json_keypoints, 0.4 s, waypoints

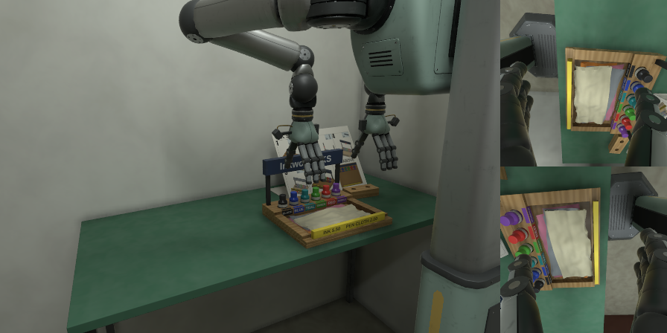R 297 -113 233, 3 0 -100, -100 -1 -3, 126, tips 0 -76 145, 23 74 147, 0 74 147, -23 74 147. L 302 153 234, 3 0 -100, 100 -1 3, 126, tips 0 75 145, 23 -74 147, 0 -74 147, -23 -74 147. Base. Camera -445 653 490, 88 -40 -26, -42 -91 -3
{"right": {"points": [294.2, -113.6, 352.6, 370.5, -112.9, 234.6, 224.4, -113.7, 230.7], "thumb": [0.0, -76.2, 145.3], "index": [23.0, 74.0, 146.8], "middle": [0.0, 74.5, 146.9], "ring": [-23.0, 73.8, 146.7]}, "left": {"points": [297.8, 152.9, 354.2, 374.9, 152.6, 236.8, 228.8, 153.8, 231.8], "thumb": [0.0, 75.4, 145.3], "index": [23.0, -74.2, 146.7], "middle": [0.0, -73.9, 146.8], "ring": [-23.0, -73.9, 146.7]}, "base": [0.0, 0.0, 0.000]}

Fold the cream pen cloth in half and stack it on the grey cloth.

{"done": true}
